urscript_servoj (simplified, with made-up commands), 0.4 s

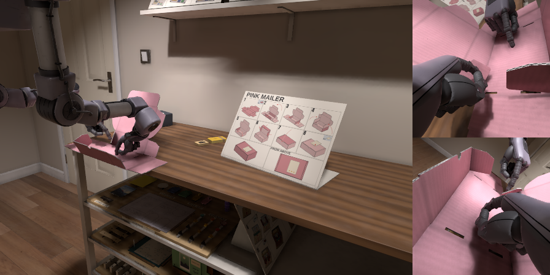R joints 0 -8 86 36 -78 -84, 390 -85 801, 3 13 -99, 21 97 13, 0, tips 33 78 94, 27 111 121, 5 41 64, -11 37 59, -27 36 54. L joints 1 0 92 40 -72 -67, 437 147 836, 7 -12 -99, -47 87 -14, 0, tips 33 -78 94, 26 -109 122, 5 -40 64, -11 -38 58, -27 -36 54. Torso joints 673. Base. Camera -379 -879 1217, 84 47 -29, 49 -87 2
right: servoj([0.0077, -0.1375, 1.4960, 0.6335, -1.3671, -1.4582])
right: rq_move(255)
right: set_thumb([0.033, 0.078, 0.094])
right: set_index([0.027, 0.111, 0.121])
right: set_middle([0.005, 0.041, 0.064])
right: set_ring([-0.011, 0.037, 0.059])
right: set_little([-0.027, 0.036, 0.054])
left: servoj([0.0128, -0.0063, 1.6058, 0.6995, -1.2621, -1.1706])
left: rq_move(255)
left: set_thumb([0.033, -0.078, 0.094])
left: set_index([0.026, -0.109, 0.122])
left: set_middle([0.005, -0.040, 0.064])
left: set_ring([-0.011, -0.038, 0.058])
left: set_little([-0.027, -0.036, 0.054])
set_torso([0.673])
set_base([0.000, 0.000, 0.0000])

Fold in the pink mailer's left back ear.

right: servoj([0.0013, -0.1568, 1.4847, 0.5729, -1.3573, -1.4595])
right: set_index([0.026, 0.099, 0.124])
left: servoj([0.0619, -0.0570, 1.5100, 0.6536, -1.2193, -1.1913])
left: set_index([0.026, -0.111, 0.121])
left: set_little([-0.027, -0.036, 0.055])
set_base([0.000, 0.000, -0.0004])
